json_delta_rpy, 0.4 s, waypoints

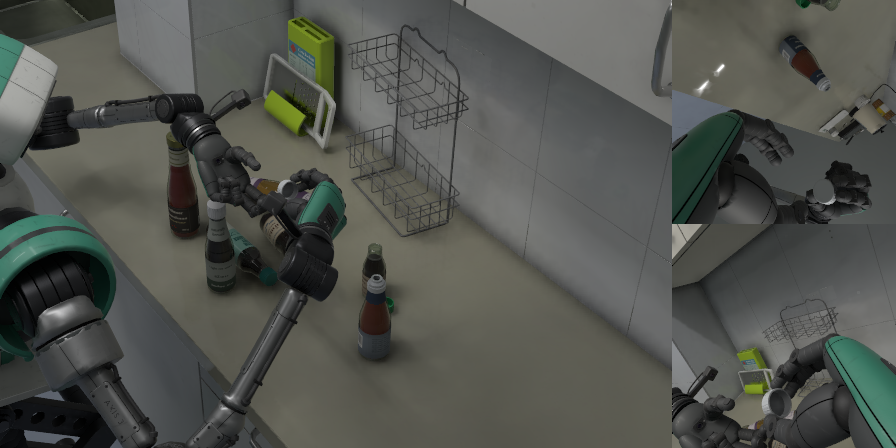R 437 -233 308, 4 94 -34, 95 7 30, 22, tips 15 27 125, 24 64 125, 6 65 125, -10 43 56, -22 42 51. L 434 -149 273, -3 -94 34, -7 34 94, 44, tips 15 -17 124, 24 -76 125, 6 -76 125, -10 -40 67, -21 -39 60. Camera -303 -1362 1287, 47 64 -61, 81 -58 1

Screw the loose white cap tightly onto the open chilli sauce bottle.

{"right": {"position": {"x": 0.0, "y": 0.1, "z": -0.3}, "rotation": {"roll": -0.1, "pitch": 0.0, "yaw": 0.0}, "grip": 0.07, "thumb": {"thumb_x": 1.5, "thumb_y": 13.5, "thumb_z": -3.2}, "index": {"index_x": -0.9, "index_y": -5.7, "index_z": -2.4}, "middle": {"middle_x": -0.5, "middle_y": -6.8, "middle_z": -3.1}, "ring": {"ring_x": -0.1, "ring_y": 0.2, "ring_z": -0.1}, "little": {"little_x": 0.7, "little_y": -0.8, "little_z": 0.7}}, "left": {"position": {"x": 3.9, "y": -47.0, "z": 19.7}, "rotation": {"roll": 0.2, "pitch": -0.4, "yaw": -0.5}, "grip": 0.41, "thumb": {"thumb_x": 0.0, "thumb_y": -3.5, "thumb_z": 0.0}, "index": {"index_x": 0.0, "index_y": 2.0, "index_z": 0.0}, "middle": {"middle_x": 0.0, "middle_y": 1.0, "middle_z": 0.0}, "ring": {"ring_x": 0.0, "ring_y": 0.0, "ring_z": -1.0}, "little": {"little_x": 0.4, "little_y": 0.1, "little_z": -0.2}}}
